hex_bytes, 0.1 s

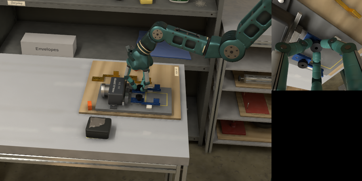R 51 968 1461, 5 100 -1, 100 -5 -1, 20, tips 0 -19 152, 15 9 152, -16 9 152. Base. Camera 1925, 2 56 83, 100 -3 0

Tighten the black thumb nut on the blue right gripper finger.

805800800800800800F6D8007D68118458158217D681C81A800800800
